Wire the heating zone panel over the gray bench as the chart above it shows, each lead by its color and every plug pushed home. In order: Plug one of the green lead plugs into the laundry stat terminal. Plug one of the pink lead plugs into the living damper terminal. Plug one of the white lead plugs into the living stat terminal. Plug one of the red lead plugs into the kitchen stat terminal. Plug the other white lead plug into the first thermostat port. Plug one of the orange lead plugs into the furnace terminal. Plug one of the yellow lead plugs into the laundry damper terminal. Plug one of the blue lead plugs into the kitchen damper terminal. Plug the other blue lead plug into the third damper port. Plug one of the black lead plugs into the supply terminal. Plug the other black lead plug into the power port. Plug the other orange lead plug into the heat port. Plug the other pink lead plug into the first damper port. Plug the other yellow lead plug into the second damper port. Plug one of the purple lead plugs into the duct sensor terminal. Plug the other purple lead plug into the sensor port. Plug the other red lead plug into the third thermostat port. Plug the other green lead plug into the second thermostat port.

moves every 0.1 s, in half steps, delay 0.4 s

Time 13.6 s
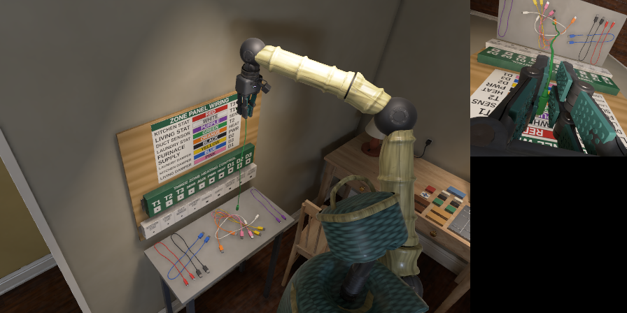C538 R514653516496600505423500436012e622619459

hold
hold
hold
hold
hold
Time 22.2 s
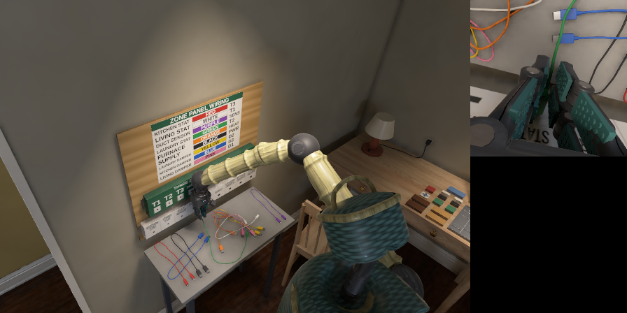C538 R470798514496600505424500435012e568672486

R494498508
hold
hold
R496498503501500503510
R500498500501500503516
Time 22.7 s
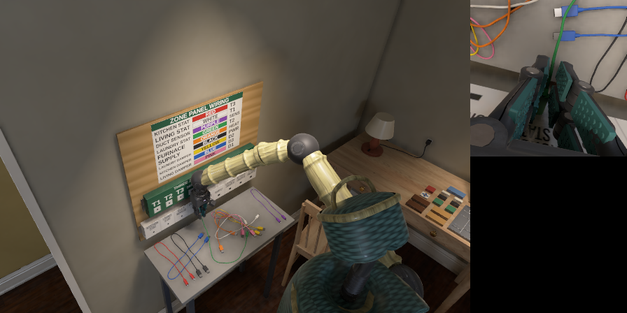C538 R470798515496600505424500435012e567672486

hold
R505498496
R507482490
R515468485502500501540
R525460477500500500540
R539464468500502500540
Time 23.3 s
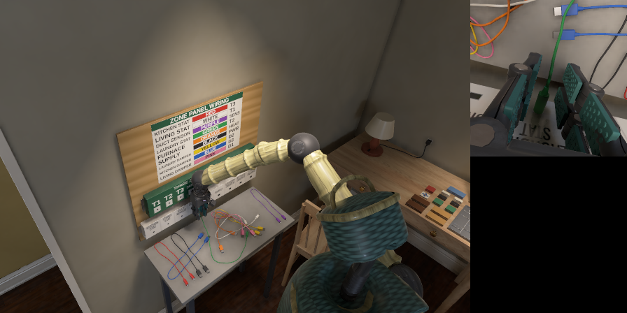C538 R470798515495600505424500435028e568672486

R558470458498504499540e543442486
R577474452498506499533e552438486
R596480462498512499500e561438487
R608486479497518496500e564446490
R610494501495524497500
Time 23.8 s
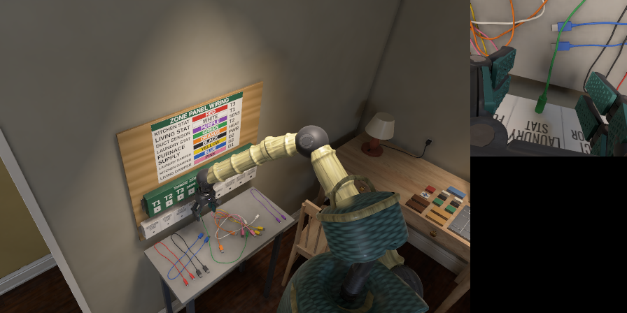C538 R477789509494600506423500436083e573662483

R610500519493528496500
R607506528493530496500e565482509
R602514530495530497500e561490513
R581532526495526497500
R557548521495520497500
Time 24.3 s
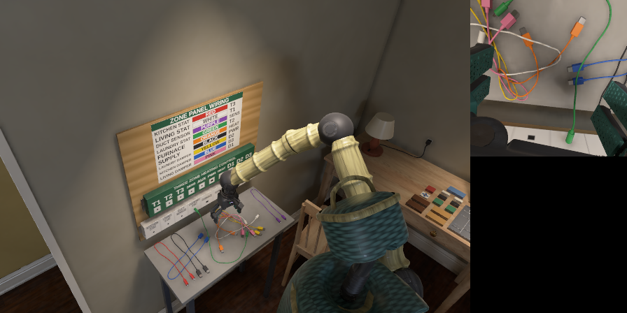C538 R504786503496600505414499449112e589646479

R528552510497512496500
R507542504501506498500
R500522500
R500504500500500500500
hold
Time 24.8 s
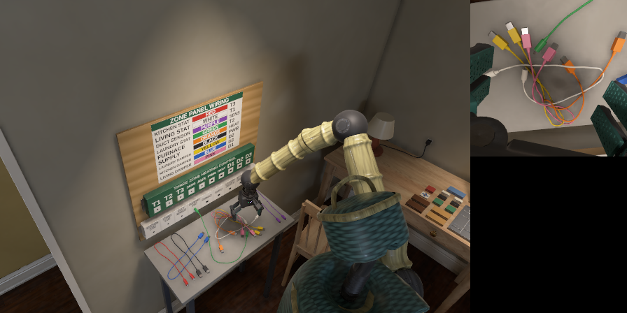C538 R526794510498600500404498471112e602645483

R500500500
hold
hold
R499500497
hold
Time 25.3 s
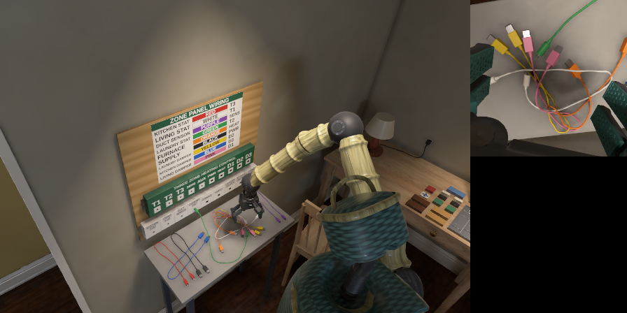C538 R527798510499600500404499472112e599647484

R498498499
R498498499
hold
hold
R499502502500482500460
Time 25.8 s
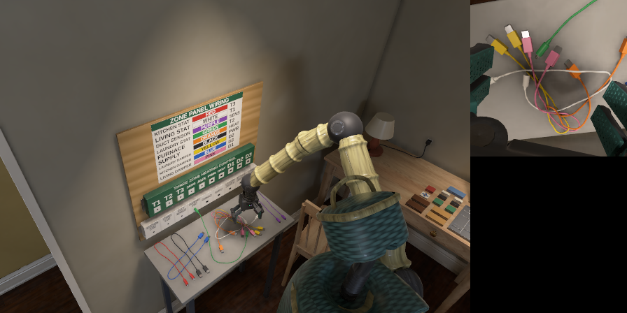C538 R526798510499600501404499472112e599647484

R498506504502460501460e523518521
R499510506502440501460
R501512507502424501462e541536535
R496510507504416502500e544540536
R496510507504414502500e543544538
R498512508502414501500e544546536
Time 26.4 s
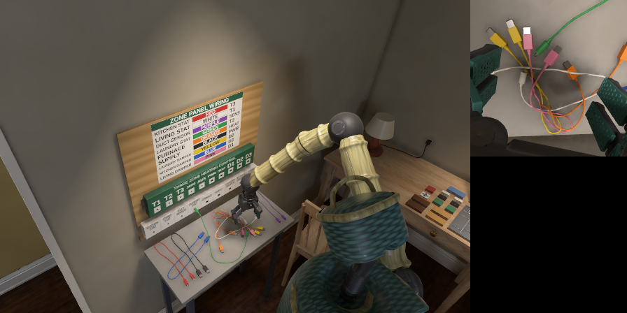C538 R526798510499600501409499458092e601649486

R498514508502414501500e544550536
R496512507501414503500e543550534
R496510507501414503500e541550530
R496512507501414503500e537552528
R498514508501414503500e534552526
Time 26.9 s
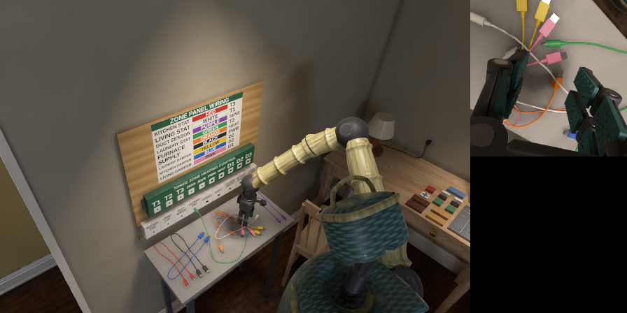C538 R525801512497600501465500406054e613660496

R499514506499412502500e530552525
R499512506497412501500e525552522
R496510507499414502500e519550519
R496512507499414502500
R497520505497416501500
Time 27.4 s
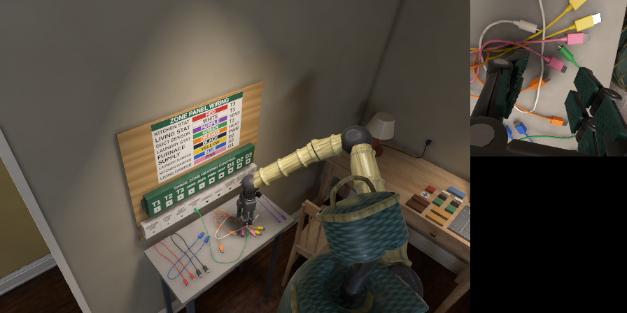C538 R524804515495600498545501411054e623675504

R498528504497424501500e502548514
R498534504497442501500
R501538503498464499500
R498526499500484500500
hold
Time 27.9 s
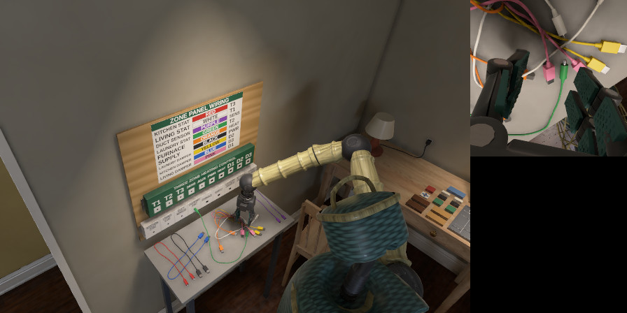C538 R524808517498600492596500473054e627688509

hold
hold
hold
hold
R504500500508500511468
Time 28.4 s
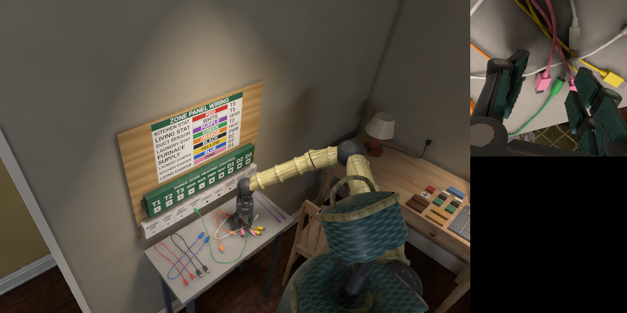C538 R523815517500600491600500503054e625695511

R509500500517498524500
R514500498525496538500e573484495
R514500498530496547500e577474490
R513500496528494546500
R510498494524492540500
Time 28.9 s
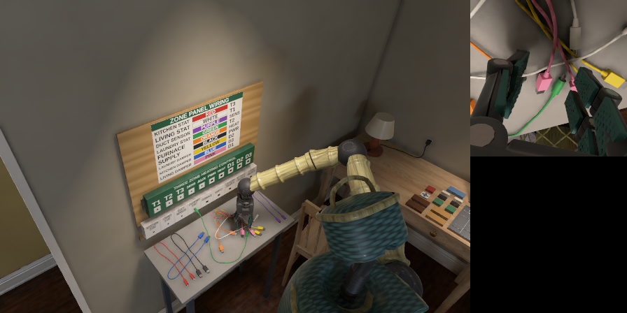C538 R524816517497600493600503503051e627694511

R506504497517492529500
R500512500509496518500e532532503
R495514502504498509500e507520504
Re499508502
hold
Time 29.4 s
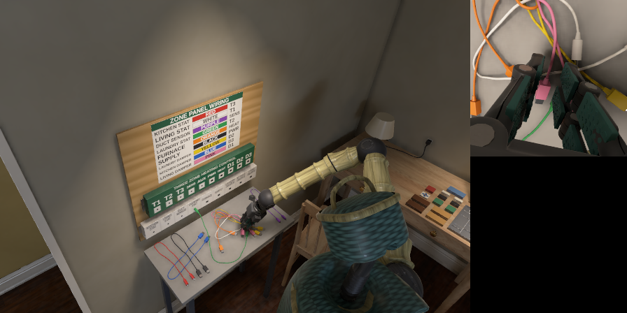C538 R527816516460591515592538513022e646691509

hold
hold
hold
hold
R499504497
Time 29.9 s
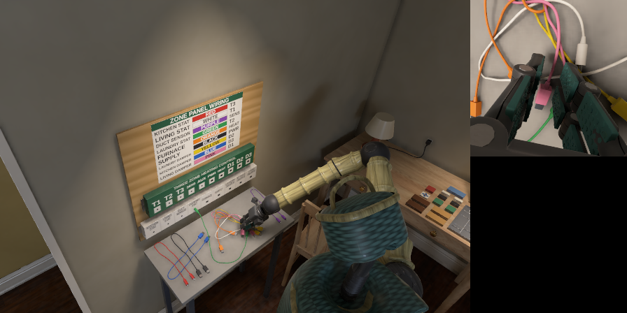C538 R526818516452586518588545517022e650695510

R499510497497500501500
R499512497496500500500
R498510499496500500500
R496508498
R496510498498500499500
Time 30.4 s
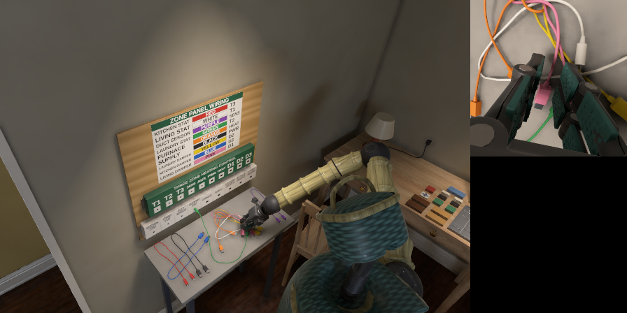C538 R526818516452586518588545517022e650696510

R496510500
R501498498500500500500
hold
hold
hold
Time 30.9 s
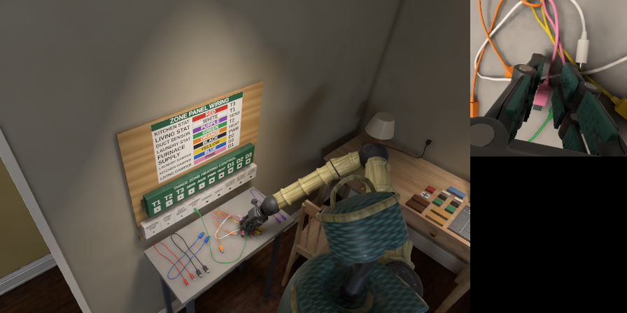C538 R526821516452587515588546515021e648696511

hold
hold
R500500500500500500478
hold
hold
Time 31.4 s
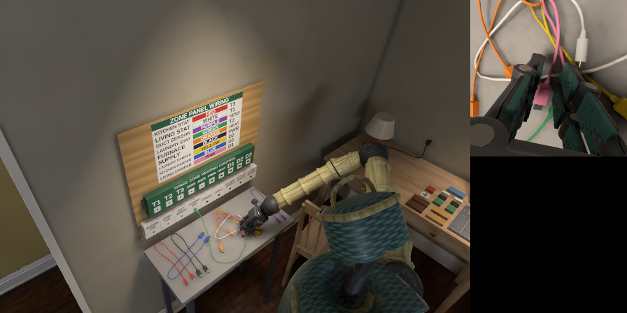C538 R526820516452587515588546515022e648696510

hold
hold
hold
hold
hold
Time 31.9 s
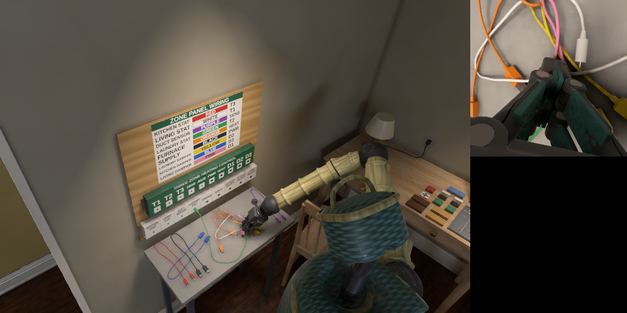C538 R526820516452587515588546515000e648696510

R501500498
hold
R500500500
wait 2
R501498503500500500522
R501496507
R500496509
R500498509
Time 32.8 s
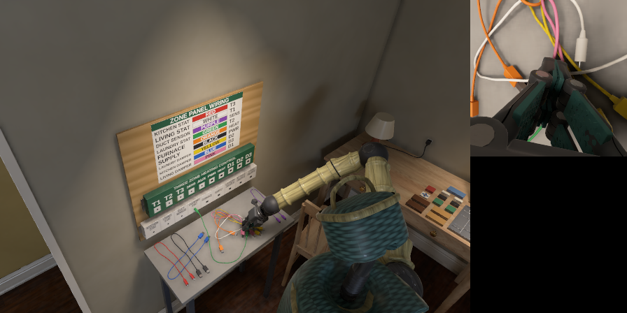C538 R526821516452587515588546515000e648696510

R499498506
hold
hold
hold
R497502501
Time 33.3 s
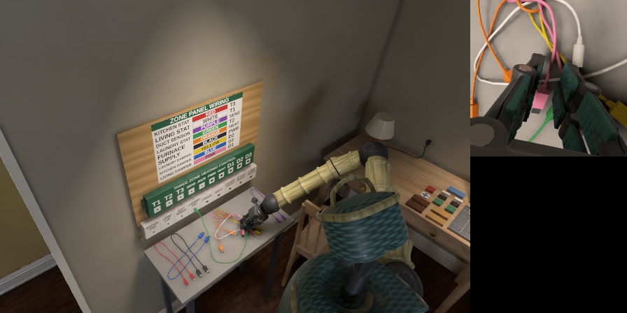C538 R526820518452587515588546515022e648695510

R496506500
R496508500500502500500
R495510502
R495510502
R495510502
R496508500
hold
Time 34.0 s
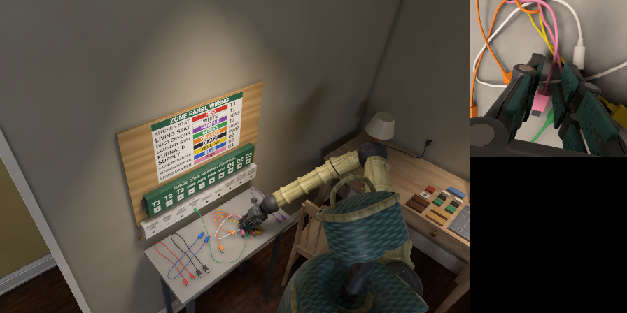C538 R526821518452587515588546515022e647696511

R498500499
hold
hold
hold
R500502496
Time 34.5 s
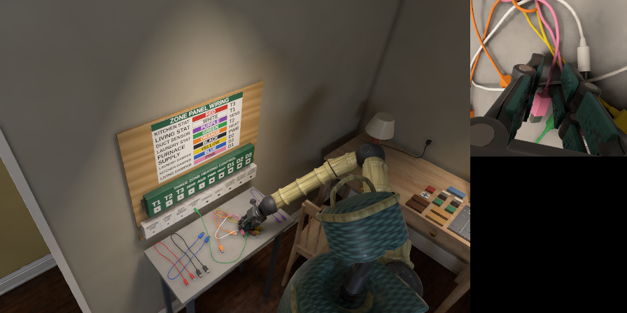C538 R525823519453587516588546514022e646697511

R500502491
R499502488
R498502490
R499502493
hold
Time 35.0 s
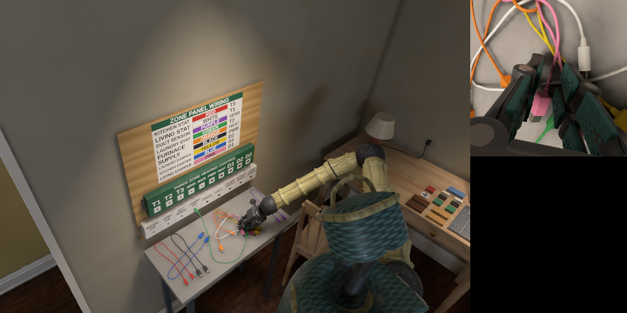C538 R525823518453587516588546514022e646697511

hold
R500500500500500500478
hold
hold
hold
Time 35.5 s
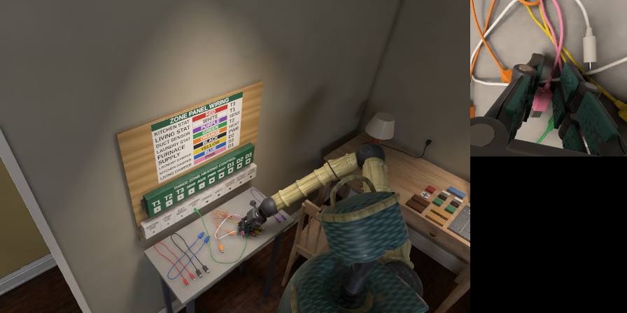C538 R525823516453587516588546514022e646699511

hold
hold
R503478499
R504456500498504499500e507464490
R510452503493522492500e497456489
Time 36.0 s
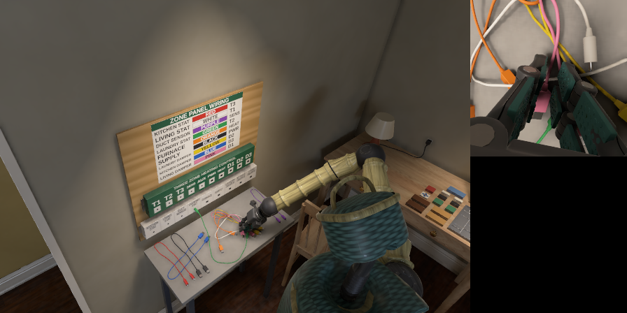C538 R525823516452587516588546514016e646698511

R515464506487544482500e480458492
R519474512479562476500e461462493
R522480514471574474500e455468495
R523484516467580476500e465480498
R524486519467580481500e478494500
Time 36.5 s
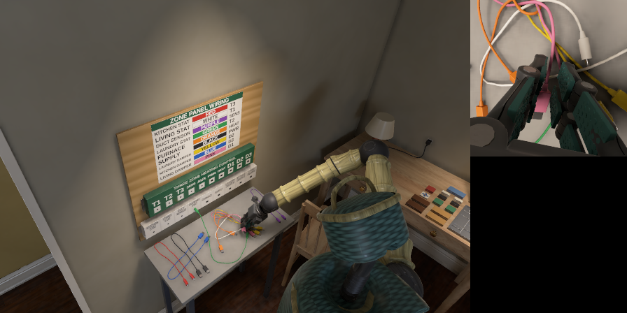C538 R527815517458589518590543502016e647692510

R525492529471582487500e495504502
R525498538476584494500e504508502
R527504548483586498500e508506502
R528506555488586501500e509504500
R527508557492586503500e509502500
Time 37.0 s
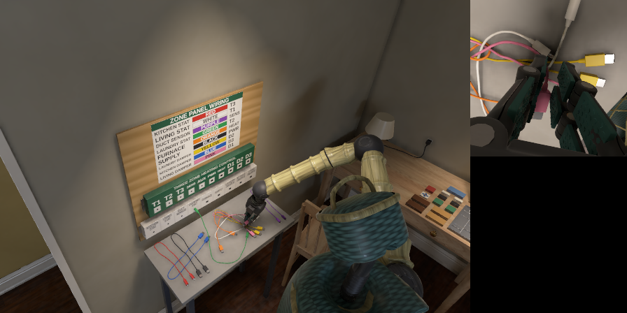C538 R533811522488599510573516433016e639686509

R524508558495584504500e507500499
R521512558495584504500e500500500
R514518559496584503500e490504502
R505528559498580504500e475510505
R496534555501572503500e465514507
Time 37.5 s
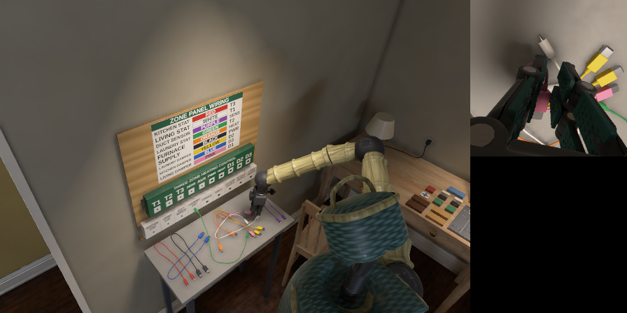C538 R540812536492600503501503400016e641688509

R490532542502554501500
R490526528502538501500
R493514514502520501500
hold
hold
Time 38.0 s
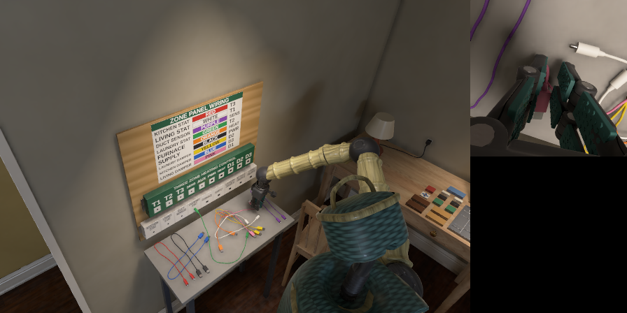C538 R542819551493600506433500425016e637690510

hold
R500498500500484500500
R500496500500466500500
R501496503498448499500e527524505
R501496503498432499500
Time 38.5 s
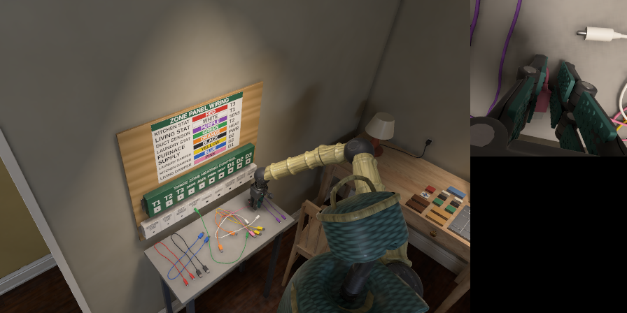C538 R541822554493599508424500435016e632692511

R501496503500424500500e529532506
R499494502500422500500
R500496500500422500500e522532505
R502496501500420500500
R502500501500420500500
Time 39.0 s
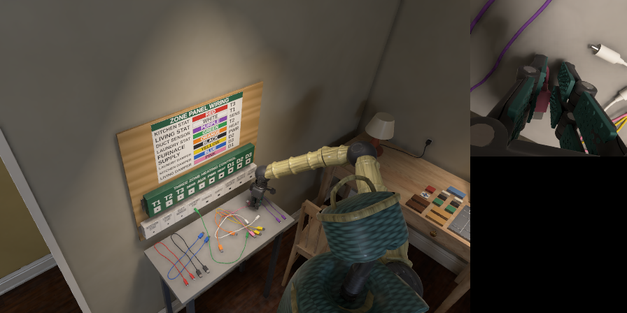C538 R541821555491600503461500408016e637696512

R502504501500422500500e509532505
R501506503500422500500
R501508503500422500500
R499506502500424500500e498528504
R500506500500432500500
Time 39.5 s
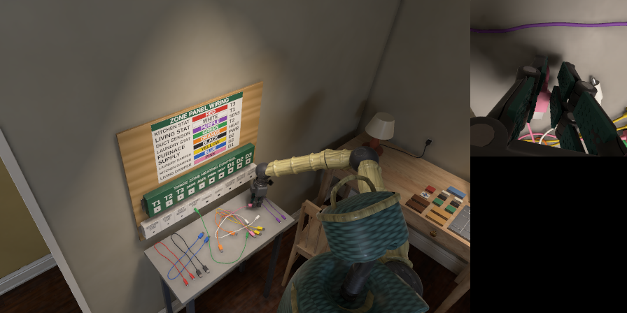C538 R541820555491600497535500406016e642704513

R502504501500450500500
R500502500500466500500
R500502500500482500500
R500500500
hold
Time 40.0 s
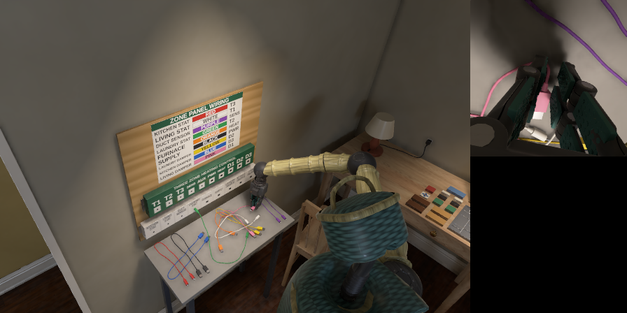C538 R542822556495600492586500449016e642711514

hold
R492502494503498499500
R482506486506494497500
R480508483509492496500
R480508483509494496509e484498501
R488508489e491500500
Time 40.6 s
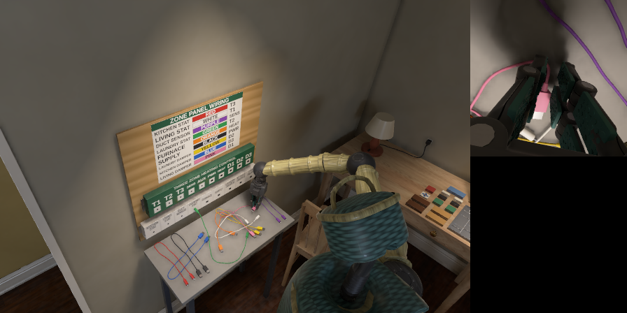C538 R542822556496600491591500459016e642712514

R497508496e493502501
R500508500e500504500
R500512500
R500512500
R500510500
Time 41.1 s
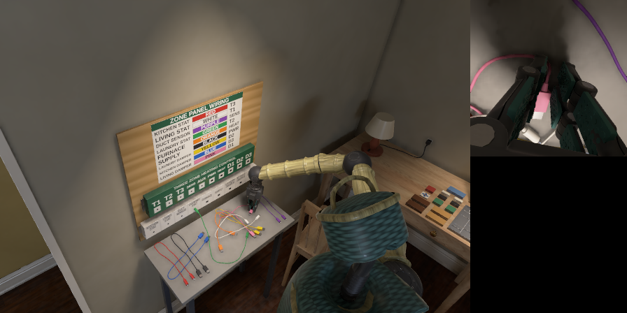C538 R538824552499600497593500464017e637711514

hold
hold
hold
R503508499500500500490
hold
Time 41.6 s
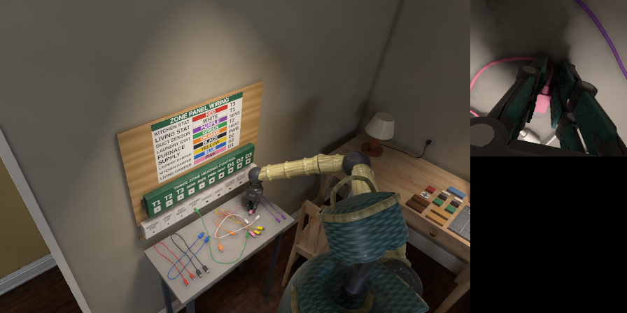C538 R537826552499600498593500464016e636712514

R503508499498500499500
hold
hold
hold
R503484499
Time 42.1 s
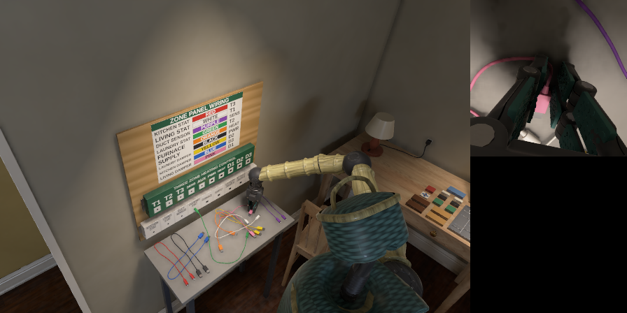C538 R537826552498600498593501464015e637711514

R507458495
R519434481498506499500e536458492
R533418467500514500500e554448487
R538410475500534500500e556442484
R534410491498556499500e546440481
R526432507496574500500e531452484
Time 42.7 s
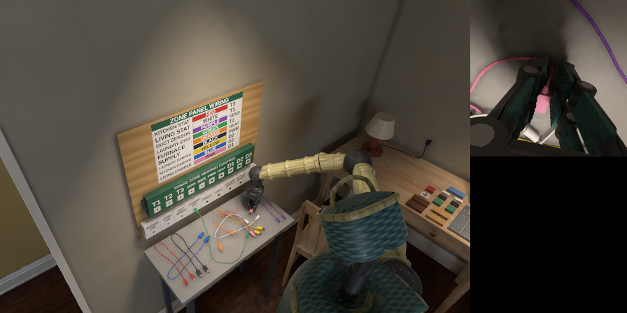C538 R538822552499600498593500464015e638708514

R519458516497582501500e514466489
R516472522500584500500e509472491
R515476523500584500500e505472491
R515478523500586500500e503470490
R515476523500586500500e501468489
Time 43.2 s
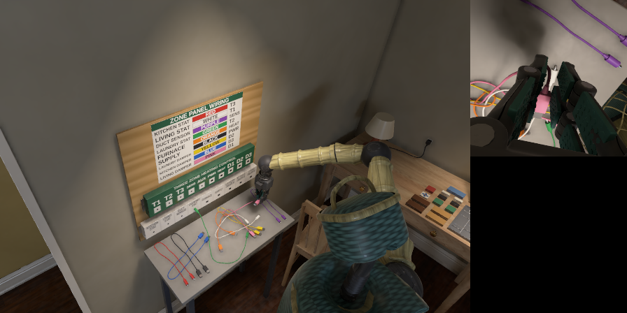C538 R547800548498600498571500430015e651694510

R516478522500584500500e500472491
R512480524500584500500e496472491
R504492536502584501500e479478496
R494502546502580501500e465490502
R480516552500562500500
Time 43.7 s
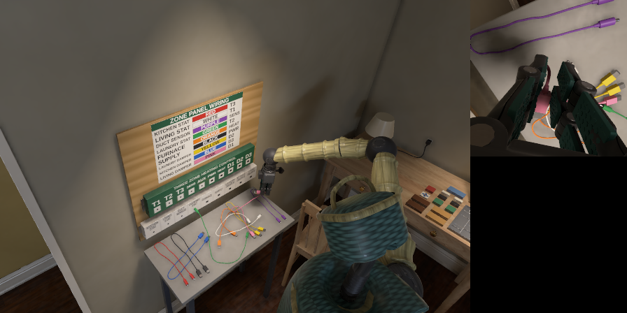C538 R551794554496600500498500400015e652686507

R470528557500540500500
R469524547502522501500
R474514532
R485502515
R494500503502500501500
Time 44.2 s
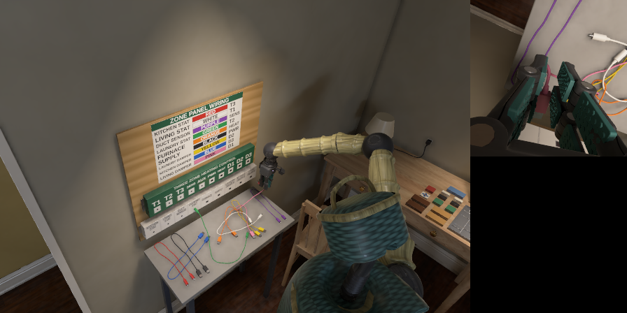C538 R551793565497600502432500427015e645683507

hold
hold
R495496504
R489494508e491510504
R488496510
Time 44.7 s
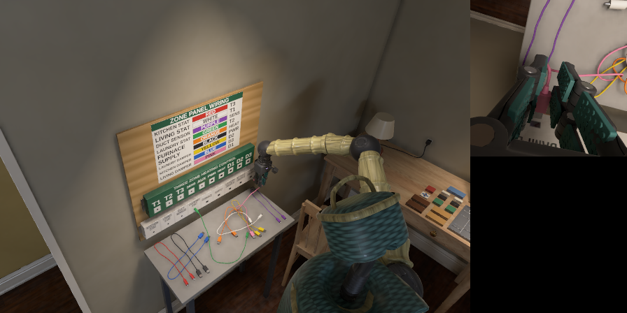C538 R546797573497600504425500434015e637687509

R490498511
R491498509
R492498507
R493500505
R495500506
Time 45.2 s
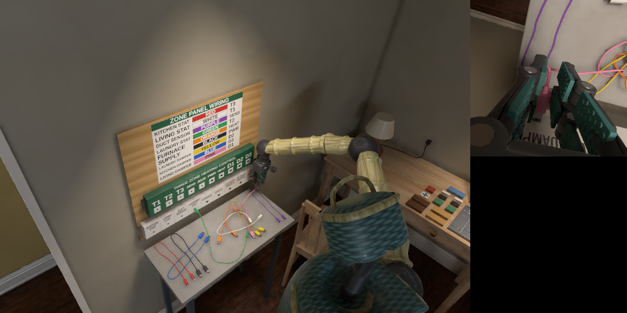C538 R544796575497600503425500434015e635688510

R495500506
hold
hold
R495500506498500504500
R497500505496500507500
R497500505495500509500
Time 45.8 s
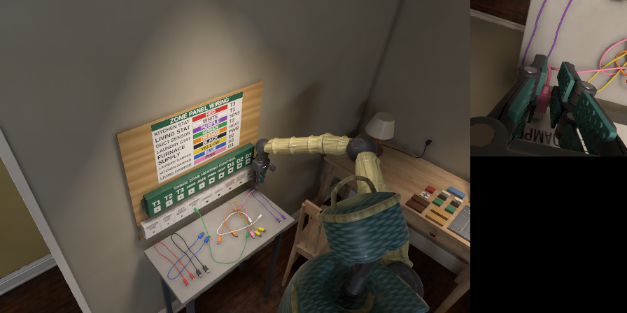C538 R543796576497600503425500434015e634689510

R497500505495502509500
R495500504496502507500
hold
R495500504499500502500
hold
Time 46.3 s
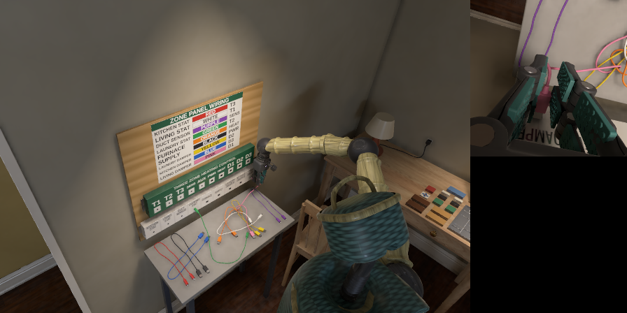C538 R543796576493600499425494434015e636691510

hold
R494500503507502495500
R494500503513500489500
R492498503515500485500
R495496502514500487500
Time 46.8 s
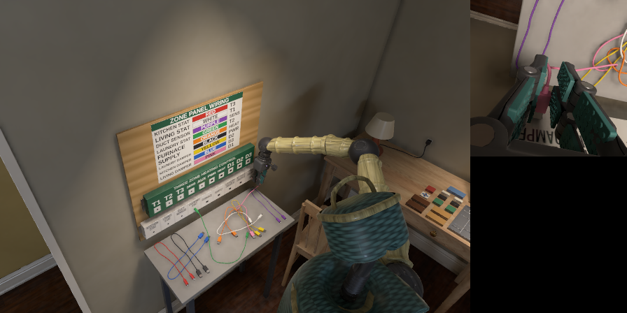C538 R543796576490599496425490434015e637692511

R497496501509500491500e484486496
R497496501507500495500
R497496501507500495500
hold
hold
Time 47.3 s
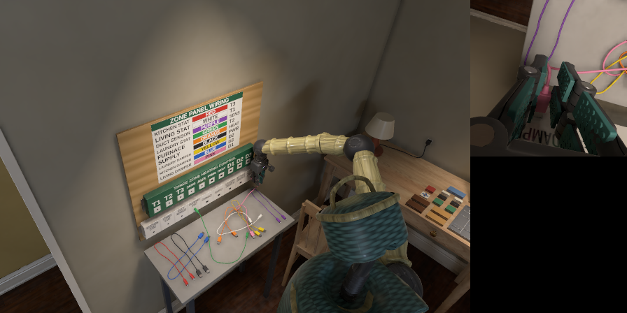C538 R543796576501600506425505434015e631687509

hold
hold
R495498504504500500500
R491500509505500503500
R489500512506500505500
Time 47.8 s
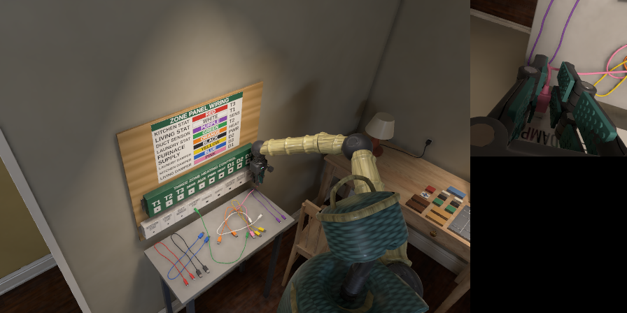C538 R542796576504600508425509434015e628686509

R488500514
hold
hold
hold
hold
